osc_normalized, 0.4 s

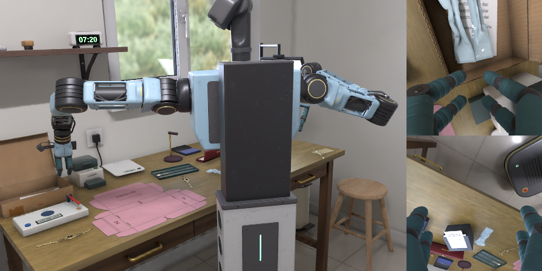R 363 -318 250, 17 14 -98, -87 49 -8, 112, tips 19 -66 131, 19 66 131, -19 66 131, -19 -66 131. L 374 643 116, 27 15 -95, 90 31 30, 21, tips 19 19 131, 19 -18 131, -19 -18 131, -19 18 131. Base. Camera -1059 274 584, 96 -13 -25, -14 -99 -3

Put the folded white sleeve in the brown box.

[0.000, -0.002, 0.000, 0.000, 0.000, 0.000, -1.00, 0.000, 0.000, 0.000, 0.000, 0.000, 0.000, 0.000, 0.000, 0.000, 0.000, 0.000, 0.000, 0.172, -0.658, 0.009, 0.017, 0.100, -0.370, 0.61, 0.000, 0.000, 0.000, 0.000, 0.000, 0.000, 0.000, 0.000, 0.000, 0.000, 0.000, 0.000, 0.000, 0.000, 0.000]
